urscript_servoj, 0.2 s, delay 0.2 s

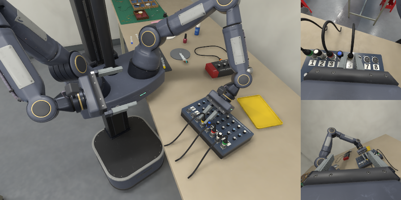R joints 39 10 23 124 64 77 70, 361 -104 375, 14 99 -7, 90 -16 -41, 110. L joints 32 45 13 96 15 52 54, 451 205 86, -4 -69 -72, -100 6 1, 21. Torso joints 556. Base. Camera 760 -275 768, -58 37 -73, 56 83 -2
servoj([0.6780, 0.1714, 0.3993, 2.1624, 1.1247, 1.3393, 1.2183]) # right
rq_move(0) # right
servoj([0.5618, 0.7928, 0.2253, 1.6819, 0.2651, 0.9012, 0.9482]) # left
rq_move(206) # left
set_torso([0.556])
set_base([0.000, 0.000, 0.0000])

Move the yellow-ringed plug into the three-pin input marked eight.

servoj([0.6787, 0.1701, 0.3990, 2.1639, 1.1248, 1.3402, 1.2172]) # right
servoj([0.5673, 0.7804, 0.2301, 1.6839, 0.2714, 0.9142, 0.9453]) # left
rq_move(254) # left
set_base([0.000, 0.000, -0.0003])
